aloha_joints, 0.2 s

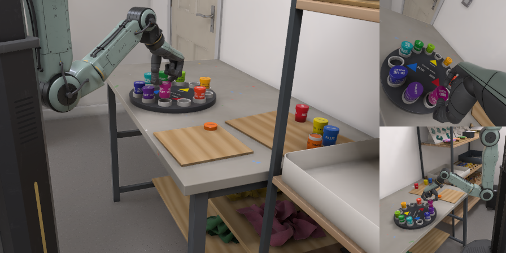R joints 8 -7 130 -2 -86 2, 496 -48 897, 0 0 -100, 98 -20 0, 21, tips 22 28 129, 24 83 131, 8 54 76, -13 52 67. Torso joints 664. Base. Camera -564 -766 1273, 80 46 -39, 51 -86 3
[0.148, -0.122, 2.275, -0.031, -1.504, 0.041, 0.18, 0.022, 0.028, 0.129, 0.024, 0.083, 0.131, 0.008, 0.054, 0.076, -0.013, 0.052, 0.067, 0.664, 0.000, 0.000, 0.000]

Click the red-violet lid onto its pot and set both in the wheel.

[0.149, -0.139, 2.240, -0.030, -1.451, 0.041, 0.05, 0.024, 0.046, 0.122, 0.027, 0.064, 0.122, 0.008, 0.054, 0.075, -0.013, 0.052, 0.067, 0.664, 0.000, 0.000, 0.000]
